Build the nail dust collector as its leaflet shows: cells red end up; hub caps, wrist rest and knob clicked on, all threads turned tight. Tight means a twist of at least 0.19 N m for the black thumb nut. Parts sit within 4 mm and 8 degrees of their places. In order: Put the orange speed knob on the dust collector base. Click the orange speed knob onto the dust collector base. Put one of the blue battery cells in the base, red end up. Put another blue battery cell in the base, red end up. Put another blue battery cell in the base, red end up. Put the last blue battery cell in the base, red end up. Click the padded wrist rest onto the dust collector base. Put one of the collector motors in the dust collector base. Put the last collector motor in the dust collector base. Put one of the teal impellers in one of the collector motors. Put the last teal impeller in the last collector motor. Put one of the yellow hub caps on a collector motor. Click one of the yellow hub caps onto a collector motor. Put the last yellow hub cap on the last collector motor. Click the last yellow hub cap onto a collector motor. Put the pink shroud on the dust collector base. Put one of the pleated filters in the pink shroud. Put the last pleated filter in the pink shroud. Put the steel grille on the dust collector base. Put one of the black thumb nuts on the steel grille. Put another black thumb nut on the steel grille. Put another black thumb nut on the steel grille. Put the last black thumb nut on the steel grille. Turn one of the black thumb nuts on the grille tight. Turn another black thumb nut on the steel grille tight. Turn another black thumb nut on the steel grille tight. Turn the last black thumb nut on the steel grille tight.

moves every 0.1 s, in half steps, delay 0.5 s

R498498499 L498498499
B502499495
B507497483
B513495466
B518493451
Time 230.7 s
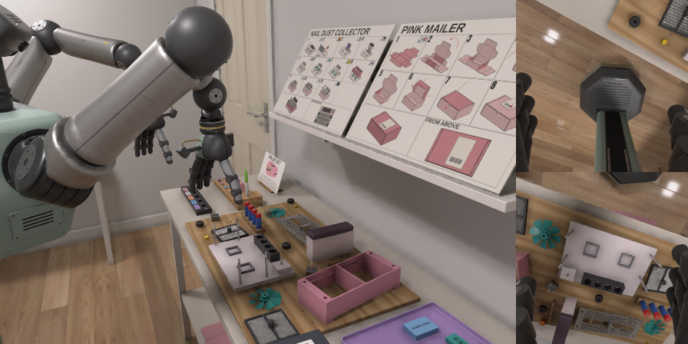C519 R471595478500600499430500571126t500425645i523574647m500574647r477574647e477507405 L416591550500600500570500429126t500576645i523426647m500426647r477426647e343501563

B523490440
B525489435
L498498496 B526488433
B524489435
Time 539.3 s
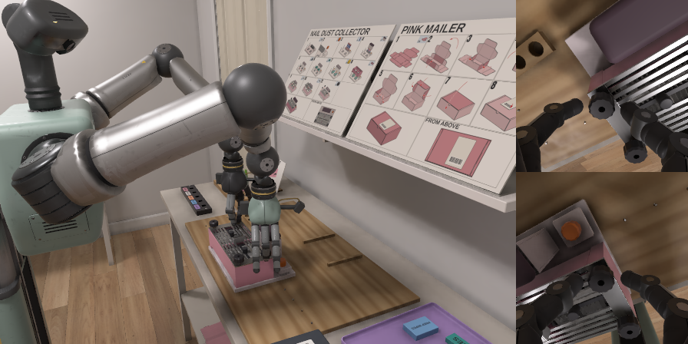C519 R499633470500600500500500400036t500472645i523602629m500526646r477603629e496528403 L478632520500600500474500403036t500527645i523402633m500474646r477401633e429521563

R455474482500476500500 L487478495500438500500i500497498
R432484474500464500500 L484492493497414501500i500496496r500498498
R424496471500460500500 L482498494498398499500i500496497r500497497e499516513
R442508477500468500500 L481498493500390500500
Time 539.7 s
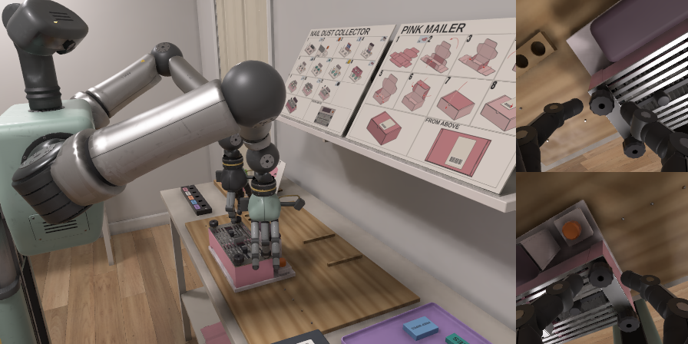C519 R499628470500600500498500400036t500472645i523602629m500526646r477603629e495525402 L478628520500600500474500403036t500527645i523403634m500474646r477402633e427518563

R468516488499482502500 L480498490500390500500
R487512495 L482500491500390500500r500495496
L481500493500390500500e501516510
L481498493498390499500e499514509
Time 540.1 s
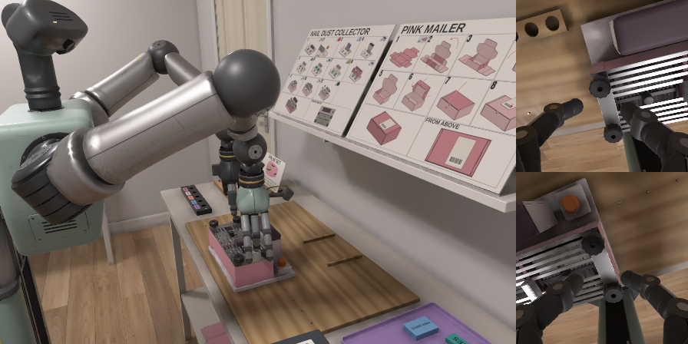C519 R488624465500600501519501402036t500472645i523602629m500526646r477603629e493522397 L475624519500600500525500403036t500527645i523401632m500474646r477404635e426520566

L482496491498390499500r500496496e499514509
L480498490499390502500r500496497e501512505
L480498490500390500500e499496497
L482498491500388500500r500496496e498494499
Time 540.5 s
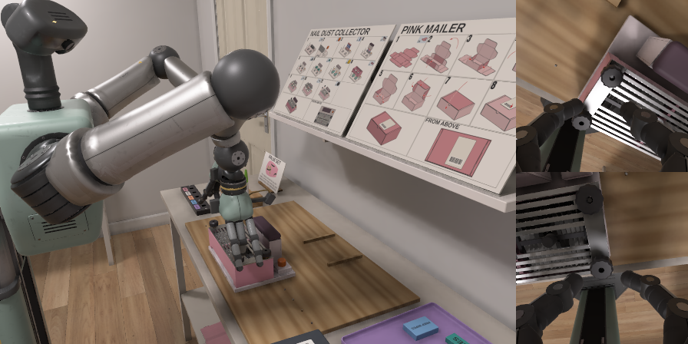C519 R482626463500600500531500405036t500472645i523602629m500526646r477603629e493522397 L472624517500600500588500453036t500527645i523398629m500474646r477404635e426524569

L482498491500390500500r500498498e500504504
L479498492498390499500e500514507
L479498492498390499500e496494500
L481498493500390500500e496484495
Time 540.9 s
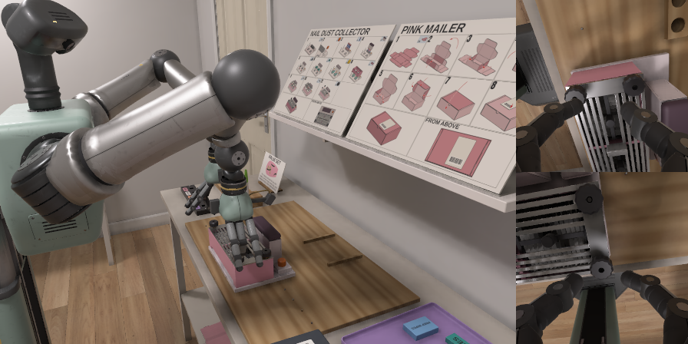C519 R482626463500600500530500405036t500472645i523602629m500526646r477603629e493523397 L468624516500600500595500532036t500527645i523397629m500474646r477400631e425525570

L484500493500400500500e501498498
L488508493500428500500e506516506
L492516498499458502500e507518504
L496512500499482502500
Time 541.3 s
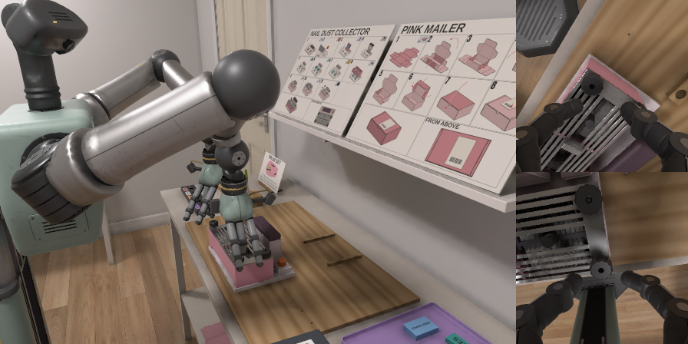C519 R482626463500600500530500405036t500472645i523602629m500526646r477603629e493522397 L464624514501600500541500591036t500527645i523397629m500474646r477397629e424525571

hold
hold
hold
hold
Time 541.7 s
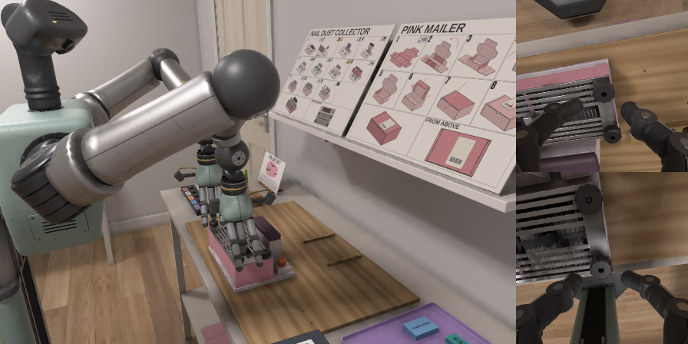C519 R482626463500600500530500405036t500472645i523602629m500526646r477603629e493523397 L461625513500600500479500598036t500527645i523397629m500474646r477397629e425526571

R497500501 L498500499
R497502501
L497500501
L497500501
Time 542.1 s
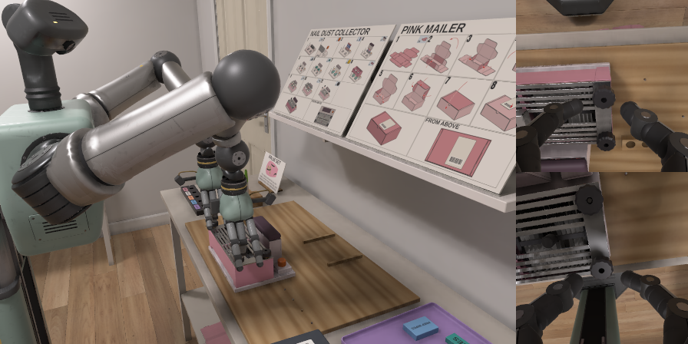C519 R482626463500600500530500405036t500472645i523602629m500526646r477603629e493523397 L461626513500600500475500597036t500527645i523397629m500474646r477397629e425526571

hold
hold
R500502500501482498500e498496508 L500502500499482497500
R501506498501460498500t500503499i500499501m500495499r500499501 L500506500499460497500t500497500i500501501m500505499r500502501
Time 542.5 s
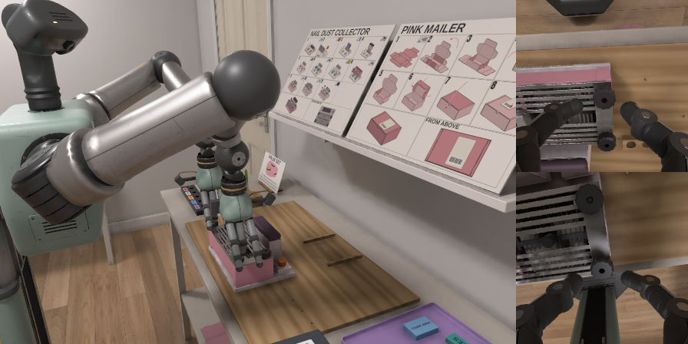C519 R482627463500600500530500405036t500472645i523602629m500526646r477603629e494523397 L461626513500600500475500597036t500527645i523397629m500474646r477397629e425526571

R501512498498434499500t500501500i500501500m500499500r500500499 L499512502500434500500t500500501i500501500m500501500r500500501
R500516500498414499500t500504499i500499501m500495499r500499501 L501516503499414502500t500497499i500501501m500505499r500501501
R500518500500408500500t500499501i500501500m500502501r500501499e500498512 L501518503500406500500t500501500i500499499m500498500r500499499e508520502
R498516499501410498500e499496509 L499518502500410500500i500499499m500498501e507504497
R498512499501426498500e500498507 L497514498500428500500e504492493
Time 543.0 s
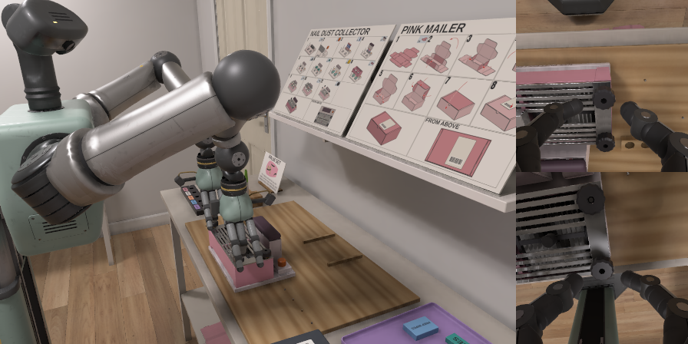C519 R483627463500600500539500408036t500472645i523602629m500526646r477603629e493522397 L461627513501600500466500594036t500527645i523397629m500474646r477397629e425528571

R498508499500448500500 L497508498501448498500e503494495
R498504499500472500500 L497502501501472498500
hold
hold
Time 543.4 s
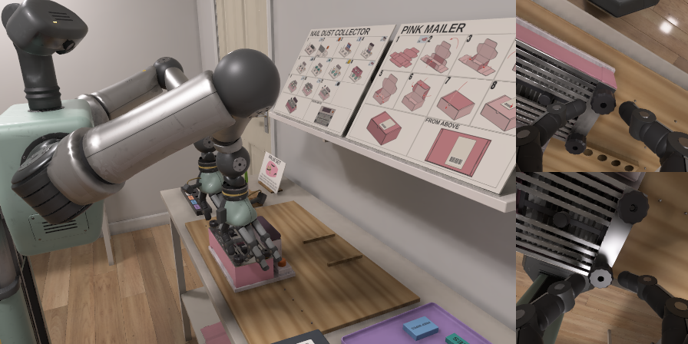C519 R483631463500600500586500448032t500474644i523602629m500524646r477602629e493522400 L462631514500600500417500556032t500526644i523398629m500476646r477398629e427531572

hold
Rt500504500m500496500 Lt500497501m500504500
R499496502500502500500t500505500m500495500 Lt500496501m500506500
Rt500505500m500495500 Lt500496500
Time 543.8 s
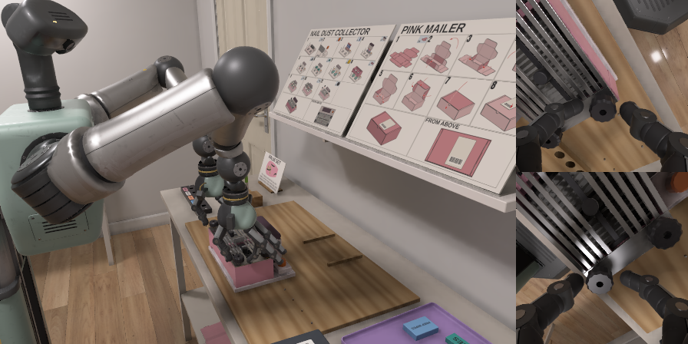C519 R483633463500600500598500479035t500473645i523603629m500525647r477603629e493522401 L462632513500600500403500526035t500527645i523398629m500474647r477398629e427530571

R498498499500502500500t500505500m500495500 L498500499500502500500t500495500m500506500
R497500498500502500500t500505500m500495500 L498500499500504500500t500494500m500506500
R498500499500506500500t500501500m500495500 L498498499500506500500m500506500
R498498499500514500500m500498500 L498498499500514500500t500498499m500504499
R498498499500528500500t500505499i500498501m500494498r500498501 L498498499500526500500t500494497i500502502m500510496r500501502
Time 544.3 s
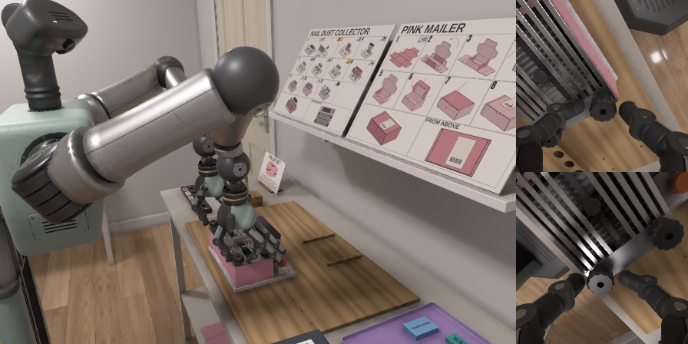C519 R483632463500600500598500478029t500476645i523603629m500522647r477603629e493521401 L462632513500600500404500527029t500525645i523398629m500478647r477398629e427530571

R498500499500550500500t500510497i500495505m500488495r500494505 L498500499500550500500t500490496i500505504m500516493r500504503
R498500499500574500500t500513495i500494505m500483493r500494505 L498500499500574500500t500489496i500506505m500517493r500506505e500490496
R498498499500592500500i500494505r500494505 L498498499500594500500t500488496i500506505r500506505
R497498498500604500500t500512496i500494505r500494505e505512496 L498498499500604500500i500506505r500506505
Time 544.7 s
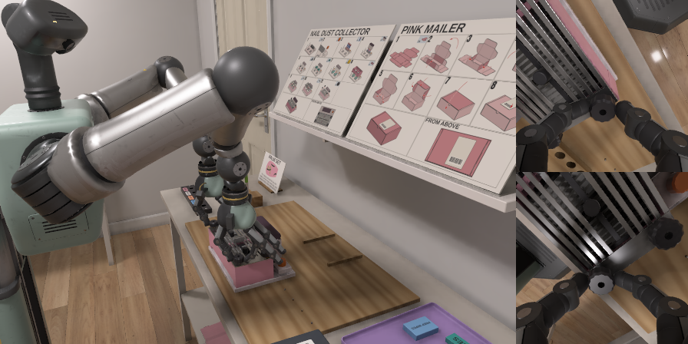C519 R483632463500600500597500475023t500478645i523603629m500519647r477603629e493522401 L462632514500600500405500530023t500522646i523398629m500481648r477398629e427530571

R497498498500610500500i500494505r500493505 L498498499500608500500t500489496i500507505r500506505e499484490
R498498499500610500500i500493505r500493504 L498496499500610500500i500507504r500507505
R498498499500612500500i500493505r500493504 L498498499503612499500i500507504r500507504
R497498498499612502500i500496503r500493504e505512499 L498498499501612498500i500507504r500507504e500484488
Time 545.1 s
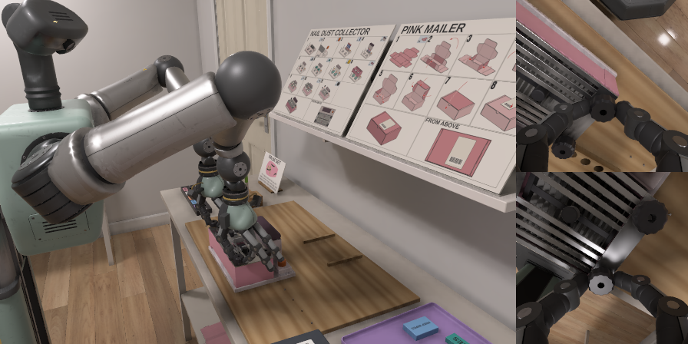C519 R483632463500600500577500436021t500479645i523598633m500517646r477598633e495524400 L462632513500600500427500568020t500521645i523402633m500483646r477402632e427528570

R496498500502610501500i500496502r500493504 L498496499500610500500i500506504r500507504
R497498501500612500500i500498501 L498496499500612500500i500506503r500507504
R497498501500610500500r500494503e504512500 L498498499501612498500i500506503r500507504e500484488
R497498501500610500500i500497501r500495503 L498498499501610498500i500506503m500517493r500507503
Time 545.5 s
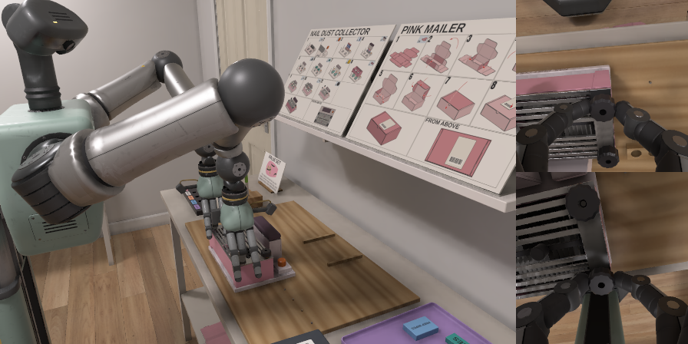C519 R483633463500600500506500400021t500479645i523591638m500517646r477590638e496527399 L462632513500600500500500600020t500521645i523410638m500483647r477409638e427525569

R497498501500610500500 L498496499502610501500
R497498501501612503500i500496502r500497502e504512498 L500496500502612501500e501482487
R497498501502610501500i500495502 L500498500500610500500
R499498502500612500500 L500496500501610498500
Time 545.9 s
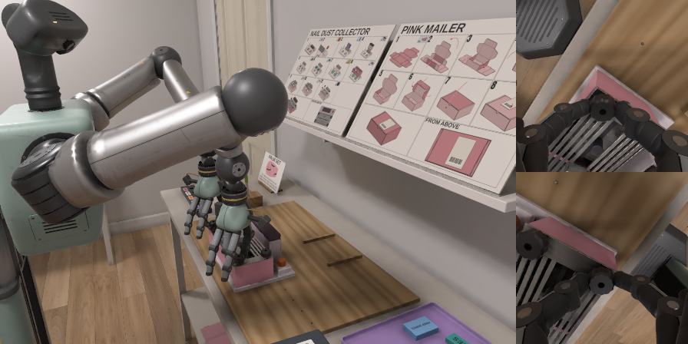C519 R483633463500600500430500429020t500480645i523587641m500518646r477583642e497530398 L461633513500600500574500567020t500520645i523417642m500483647r477417642e426522567

R499498502499610502500e500498504 L499496502501610498500e497482486
R499498502499612502500i500497501e496484507 L500496500500612500500
R499496502500610500500 L500496500500610500500
R499496502500610500500e503508499 L500496500500612500500e498498499
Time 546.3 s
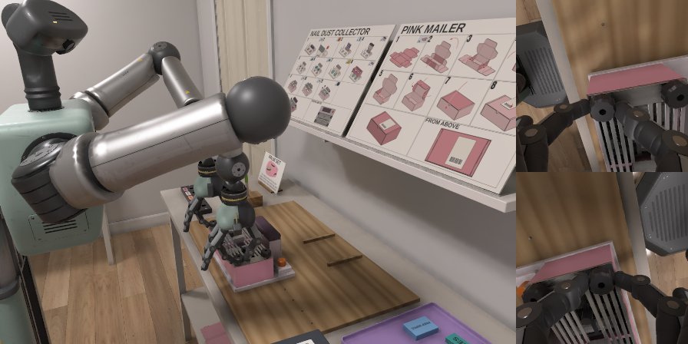C519 R482633463500600500400500504021t500480645i523583643m500518646r477579645e497532397 L461633513500600500600500491020t500520645i523422645m500482647r477423645e426518564

R500498500500612500500 L500496500500612500500
R500498500500614500500e499496502 L500496500500612500500
R500498500500612500500e495484504 L500496500501610498500e500498500
R500498500500604500500 L500496500500604500500e502514513
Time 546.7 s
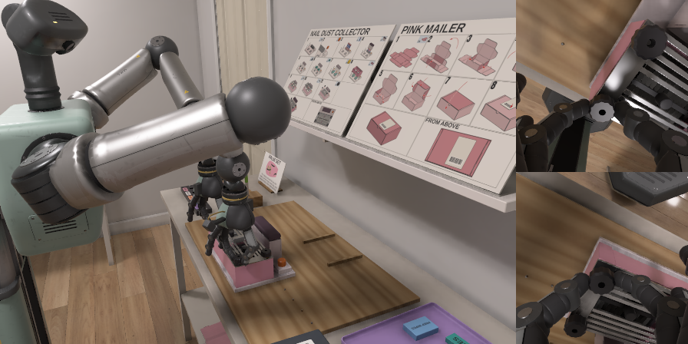C519 R482633463500600500435500576020t500480645i523578644m500518646r477578645e497532398 L461633513500600500561500421020t500520645i523422645m500482647r477423645e426514561

R500496500500564500500 L500496500500566500500
R500498500500524500500
L500496500500504500500
hold
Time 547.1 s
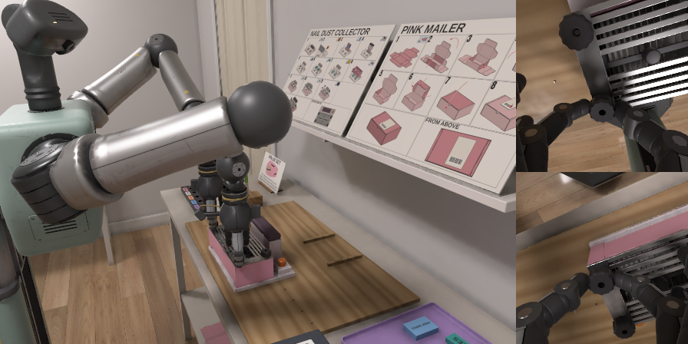C519 R483633463500600500513500599020t500479645i523578645m500518646r477578645e497532398 L461633514500600500482500402020t500520645i523422645m500482647r477423645e426514561

hold
R500496500500496500500t500509497m500488496 L498496499499496497500t500492497m500513495
R500496500500490500500t500503499m500496499 L498496499499490497500t500497499m500504499
R500498500501472498500t500499500m500501500 L500496500500472500500t500501500m500499500
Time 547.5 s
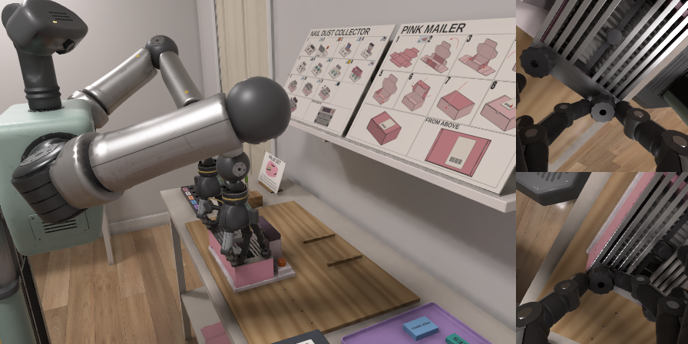C519 R483633463500600500550500586020t500479645i523578645m500517646r477578645e497532398 L461633514500600500445500416020t500520645i523422645m500483647r477423645e426515562

R498498499501450498500 L499496497500450500500
R498498499500420500500t500499500m500501500e496488502 L499498497500420500500m500499500
R498498499500396500500m500501500 L497500501499396502500t500501500
R497498501501386498500t500497500i500502499m500503500r500502499 L495500501499384502500t500503500i500498499m500498499r500498499
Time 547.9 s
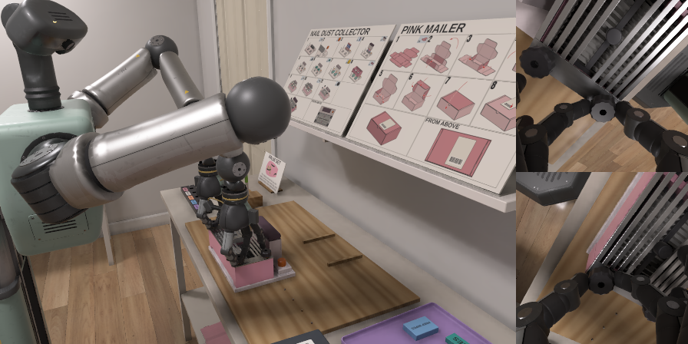C519 R483633463500600500548500587021t500479645i523578645m500518646r477578645e497532398 L461633514501600500446500416020t500521645i523422645m500483647r477423645e426515563

R496498500501386498500t500496500i500509496m500506500r500509495e496486507 L496498500498384499500t500505500m500496499e501516510
R497498498498384499500i500514493m500505500r500514492 L497498498501384498500
R497498498498384499500i500517490r500516491 L497498498500384500500t500502500i500489494m500496500r500490495
R497500498500386500500i500515490r500515490e495486504 L497500498500384500500i500486492r500484491
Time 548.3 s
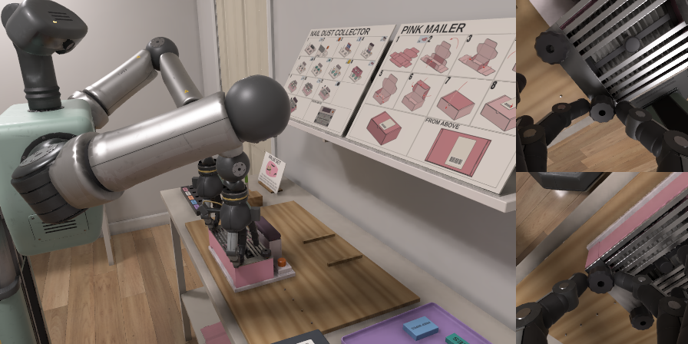C519 R483632463500600500504500600024t500477645i523578645m500519647r477578645e497530398 L462632513500600500490500401024t500522645i523422645m500480647r477423645e426518564

R498500499500384500500i500512491r500512491 L498500499500382500500i500486492
R498498499501386498500 L498500499498384499500i500488492r500488492e502518508
R497498498501384498500r500505496 L498498499498382499500i500490493r500491493
R497498498501384498500i500502498e492486509 L498498499500384500500i500492494r500492494
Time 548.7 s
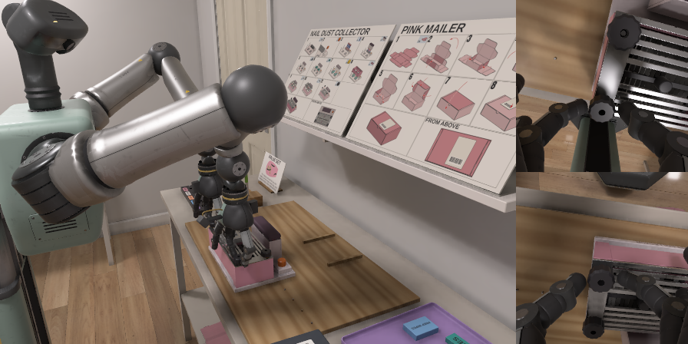C519 R483632463500600500427500569032t500474645i523587640m500524647r477587640e496527399 L461632513500600500569500428031t500526645i523420644m500477646r477421644e426522567

R498498499500384500500 L498498499500384500500
R500498500500384500500e493484508 L499498497500384500500i500498498r500497497e502514504
R500498500501386498500 L498500499500384500500r500499499
R498498499501384498500 L498498499500384500500i500498498e504516505
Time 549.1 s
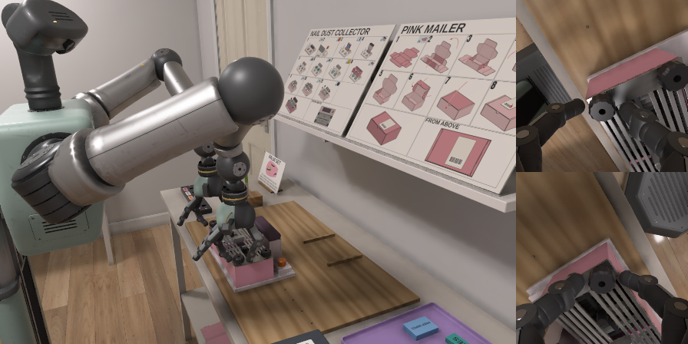C519 R483632463500600500400500490034t500473645i523601631m500525647r477601631e494524400 L461632513500600500600500506033t500526645i523404635m500475646r477405635e426526569

R499498497501386498500 L498498499498386499500
R498500499500384500500e492484509 L498500499498382499500e501514505
R498500499498384499500 L499500502500384500500
R500498500501384498500 L499498502500382500500e502500497
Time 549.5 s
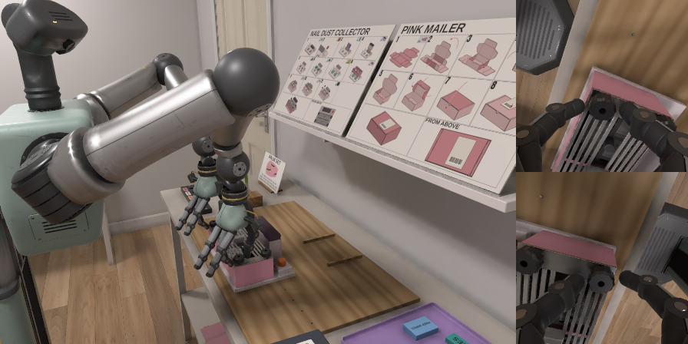C519 R483632463500600500444500417034t500473645i523602629m500525647r477602630e493521401 L461632513500600500559500581033t500526645i523399631m500475646r477398630e427529570

R498498499501384498500e505508496 L498498499498384499500e500490496
R498498499501386498500 L498498499498386499500
R498498499500392500500 L497498501500392500500e501510503
R499498502500434500500 L497500501500432500500
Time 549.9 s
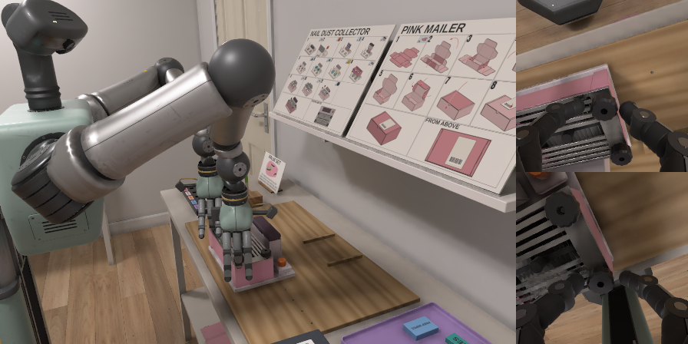C519 R483633463500600500525500403034t500473645i523602629m500525647r477602630e491517403 L462632513500600500477500597033t500526645i523399631m500475646r477397629e427532572

R497498501500476500500 L498498499500476500500
R498498499 L498498499500496500500
hold
Rt500503500m500498500 Lt500498500i500498498m500501500
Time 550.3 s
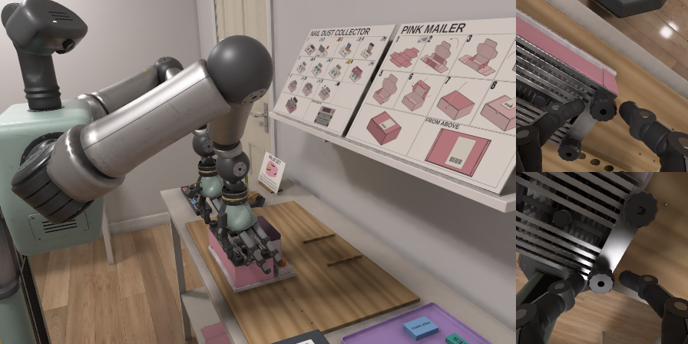C519 R483632463500600500590500456034t500473645i523602629m500525647r477602630e491517402 L462632513500600500411500546033t500526645i523399631m500475646r477397629e427532572

Rt500506500m500494500 Lt500495500m500504500
hold
R498498499500502500500t500506500m500494500 Lt500495500i500498498m500504500
Rt500503500m500494500 L498498499500502500500t500495500m500504500
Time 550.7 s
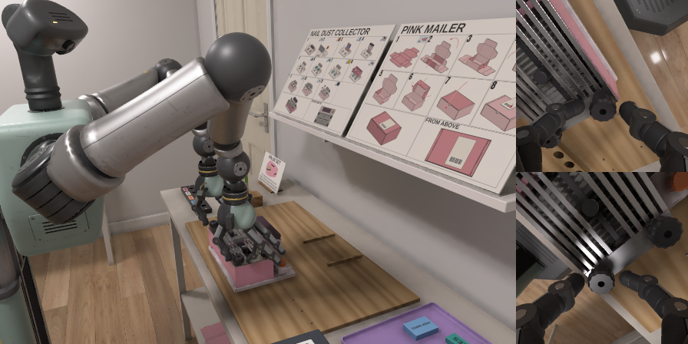C519 R483632463500600500597500475034t500473645i523602629m500525647r477602630e491517403 L462632513500600500404500527033t500526645i523399631m500475646r477397629e427532572

R498498499500504500500t500501500m500494500 L498498499500504500500t500501500m500504500
R498500499501506498500t500504498m500496498 L500498500500506500500t500501500m500504500
R498500499500514500500t500508497i500497503m500490496r500498501 L500500500500514500500t500497499m500502499
R498498499500526500500t500513495i500494505m500485493r500495504 L498500499500526500500t500491497i500499499m500507497r500503503
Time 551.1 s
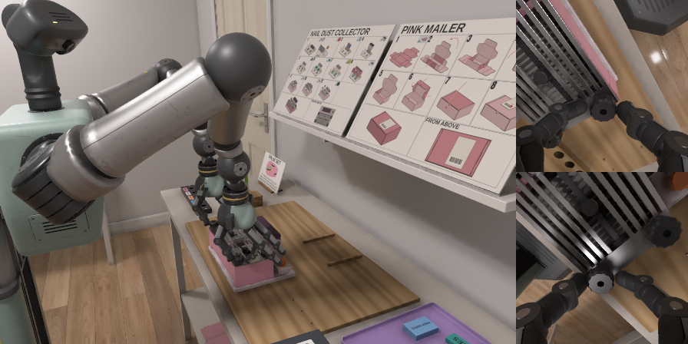C519 R483632463500600500597500474024t500478646i523602629m500519647r477602630e491517402 L462632513500600500404500527026t500523645i523400631m500479646r477397629e427532572

R498498499500550500500m500484494r500492506 L498498499500550500500t500487496i500503502m500512495r500506505
R498498499500574500500i500494505r500493505 L498498499500574500500t500487496i500506505m500514495e499488497
R498498499500592500500t500512496i500494505r500496503 L499498497500592500500i500507505r500506505
R498498499500604500500i500493505r500499501e505510499 L499498497501606498500t500489496i500505503m500514495r500506505e501484491
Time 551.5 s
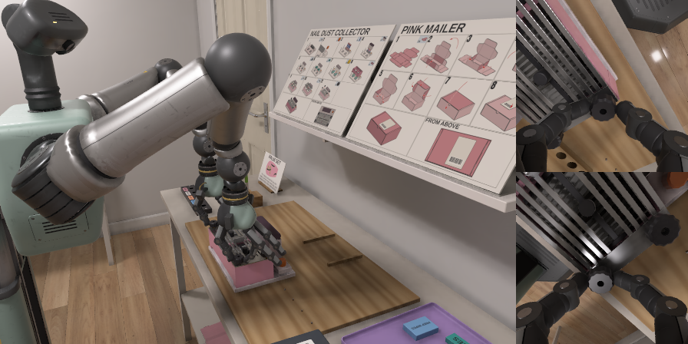C519 R483632463500600500595500469021t500479645i523602630m500518647r477601630e491517402 L462632513500600500406500533024t500523645i523400632m500482647r477397629e427532572

R498498499500610500500i500493505 L499498497501610498500i500504503r500507505
R498498499500612500500 L498498496500612500500i500506504
R498498499500612500500i500495503m500484494r500499500e508516495 L497498498500612500500i500507504r500505503e501484491
R498498499500610500500 L498498499500610500500i500503502r500506504
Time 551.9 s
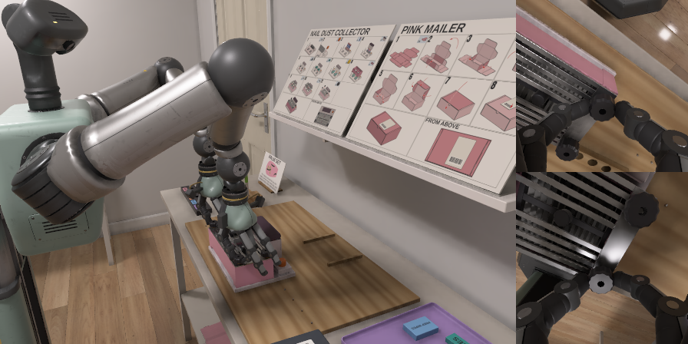C519 R483632463500600500568500426020t500479645i523596635m500517646r477589640e492519401 L462632513500600500434500575021t500520645i523407637m500482646r477403634e427530571

R498498499502610501500e505514496 L497498498502610501500i500502501r500507504
R498498499502612501500i500496502r500496502 L497498498502610501500i500502501
R498498499499612502500r500494503 L498498499500612500500i500501501r500503501e499482490
R498498499499612502500 L498498499500612500500i500502501r500503501
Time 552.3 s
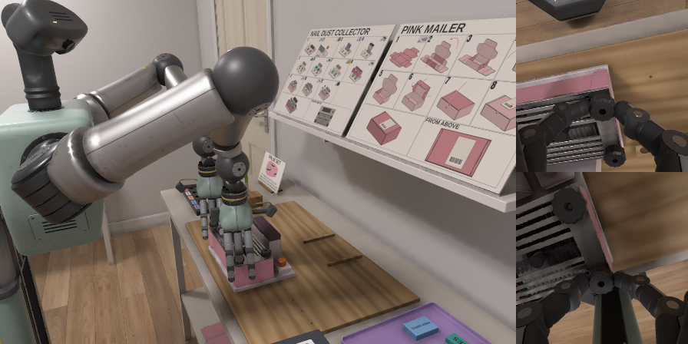C519 R483632463500600500491500400020t500480645i523589640m500517646r477589640e494522400 L462632513500600500511500599021t500520645i523413641m500482646r477410639e427527570

R498498499500612500500i500497502r500495502e505510496 L497496501501612498500r500503501
R498498499500610500500i500497502r500496502 L498498499501610498500i500498499m500515495r500504502
R498496499500610500500i500497501r500496502 L497498501501610498500i500500499r500504502e498482487
R498498499500610500500i500499500 L498496499500610500500
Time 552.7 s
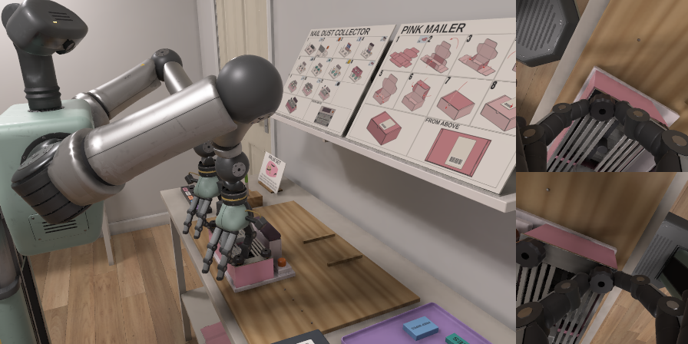C519 R483633463500600500421500439020t500480645i523584642m500517646r477585642e495525399 L461633513500600500580501560021t500520645i523416643m500482646r477417643e427524568

R498498499500612500500e505514499 L498496499502612501500i500499499
R498498499499614502500i500498500m500483493 L500498500501612498500i500503501
R498496499500612500500e504512498 L500498500501612498500i500505502m500515494
R498498499500612500500 L499496502500612500500
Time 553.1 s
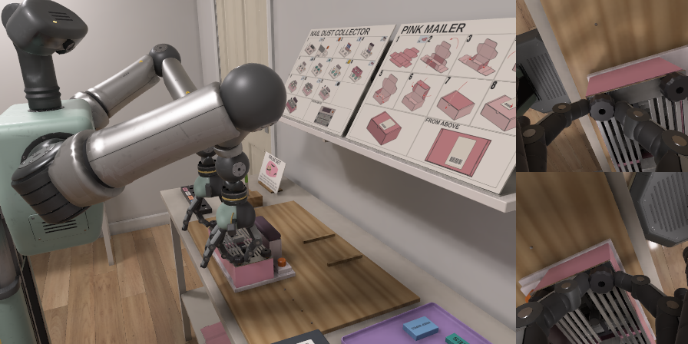C519 R483632463500600500402500517020t500480645i523581644m500518647r477580644e496528398 L461633513500600500598500481021t500520645i523415642m500482646r477421645e426520566

R498498499500612500500e504512498 L500496500500612500500e498482485
R500496500502612501500 L500498500500612500500e501492494
R498496499500610500500e499496502 L500496500501612498500e502504504
R498498499499602502500e496488507 L500496500500604500500
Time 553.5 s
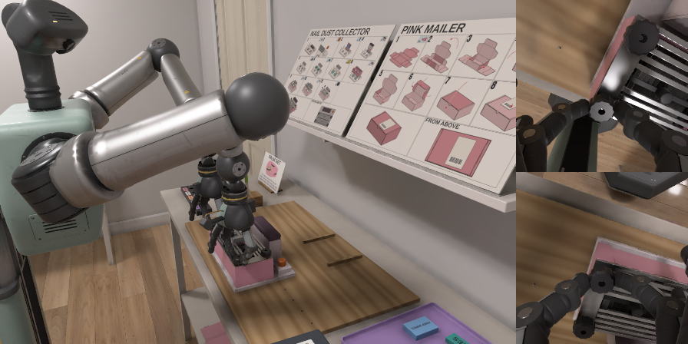C519 R483632463500600500447500585020t500480645i523579644m500518647r477578645e497531398 L461633513500600500552500415021t500520645i523418643m500481646r477422645e426516563

R498498499500566500500 L500496500500566500500
R498496499500524500500
R498496499500504500500 L500496500501504498500
hold
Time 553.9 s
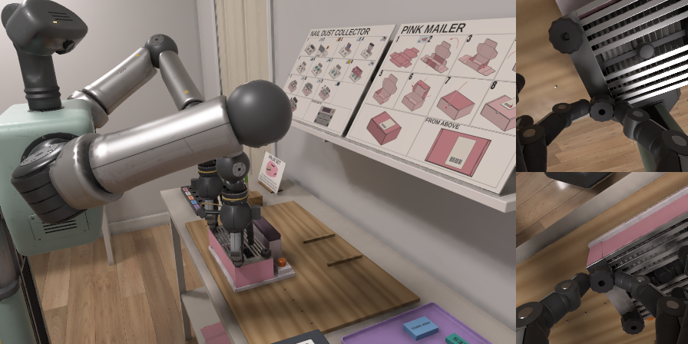C519 R483632463500600500526500596020t500480645i523578645m500518647r477578645e498533397 L461633513500600500472500404020t500520645i523421644m500482646r477422645e426515562

hold
hold
hold
hold
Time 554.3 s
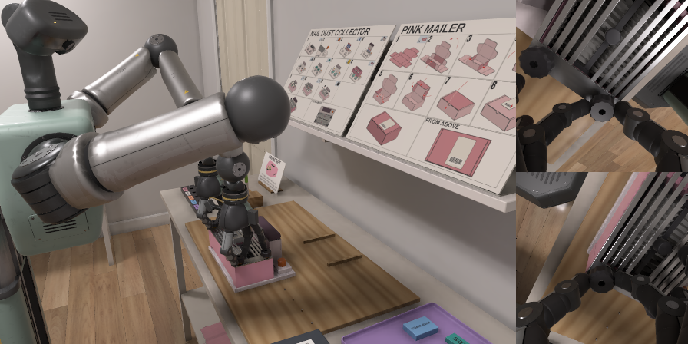C519 R483633463500600500554500584020t500480645i523578645m500518647r477578645e497532398 L461633514500600500445500417021t500520645i523421644m500482646r477422645e426514561

hold
R498494499
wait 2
R498496499500498500500t500508497m500487495 L500496500500496500500t500492497i500501501m500511496
R498496499500492500500t500503499m500495498 L500496500500490500500t500497499i500501500m500504499
R498496499500472500500t500499500m500501500 L500496500500470500500t500501500i500499500m500499500
R498496499501450498500e496488502 L498496499498448499500i500499500
R497496501501422498500t500499500 L498498499498420499500m500499500
R497498501500398500500t500499500m500501500 L498500499500396500500t500501500m500499500
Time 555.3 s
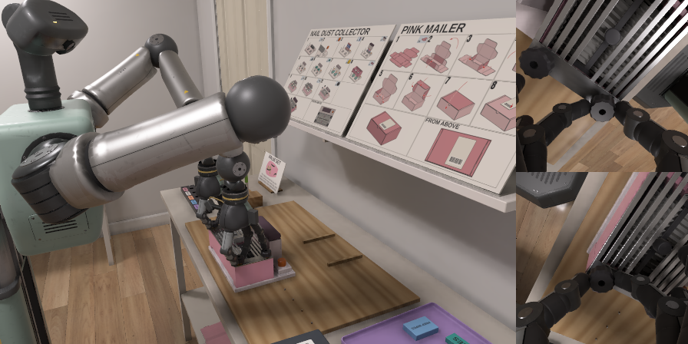C519 R483632463500600500553500585020t500480645i523578645m500518647r477578645e497532397 L461633514500600500445500416021t500520645i523421644m500482646r477422645e426514561

R497498501500386500500t500497500i500502499m500503500r500502499e496488507 L498500499500384500500t500503500i500501500m500497500e504518509
R498498499501382498500t500494500i500509496m500506500r500509495 L496498500500384500500t500504500m500496500
R497498498499384497500i500516491m500504500r500514492e494486510 L494498499500384500500t500503500
R497498498498384499500t500497500r500516490 L497500498500384500500i500488494m500498500r500488494
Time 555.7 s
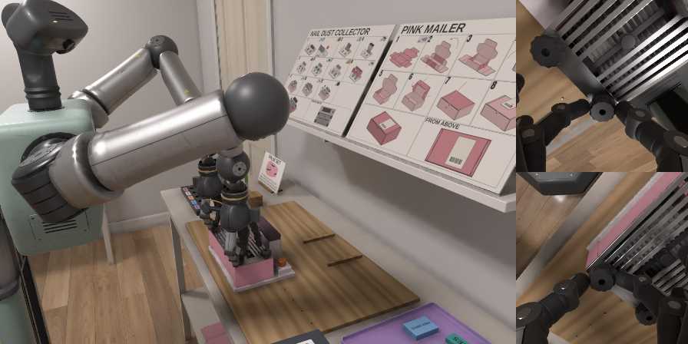C519 R483632463500600500519500598024t500478645i523578645m500520647r477578645e497530398 L461632513500600500479500402024t500522645i523420644m500480646r477422645e426516563

R497498501500384500500i500513491r500513491e495486509 L498500499498384499500t500501500i500484491r500484491e502518508
R497500501500384500500t500501500i500509493r500511492 L498500499498384499500i500481488r500484491
R497500498501384498500i500507495r500508494e494484506 L498498499500384500500r500488492
R497498498501386498500i500505497 L498498499500386500500i500491493m500499500r500490492
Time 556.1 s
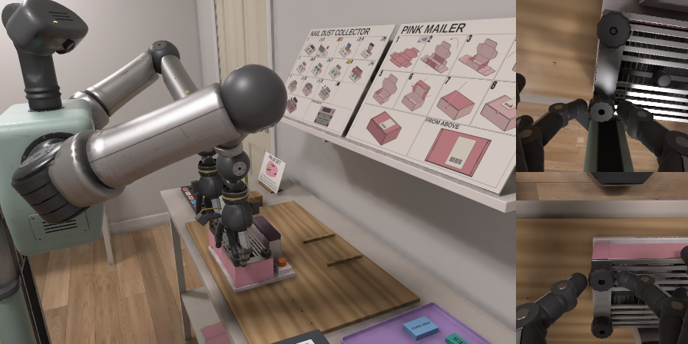C519 R483632463500600500438500578032t500474645i523585641m500524647r477585642e495527399 L461632513500600500561500421030t500525645i523421645m500477646r477422645e426520566

R499498497501382498500i500503498r500503497 L498498499500382500500i500495495r500494495e503516507
R498498499500384500500i500502498 L498498499500384500500i500496497
R498498499498386499500e494486510 L498498499500384500500r500496496
R500498500501384498500 L498500499498384499500
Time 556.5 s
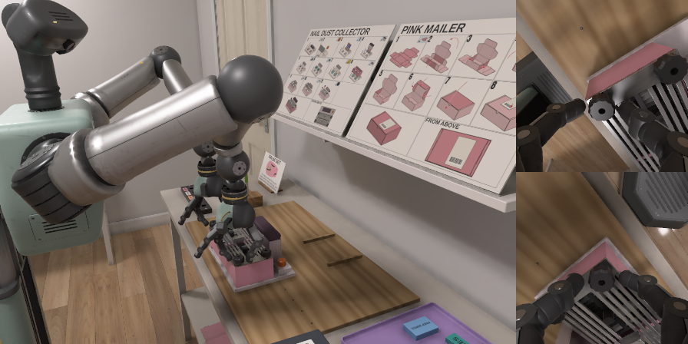C519 R482632463500600500400500503033t500473645i523598632m500524647r477599632e494524400 L461632513500600500600500495032t500526645i523403634m500476646r477405636e426524568

R498498499501382498500e491482507 L498500499498384499500r500496496e503516507
R499498497501382498500 L498498499500384500500r500498498
R498498499500384500500 L498498499500384500500
R498500499500384500500 L498500499500382500500e502514504
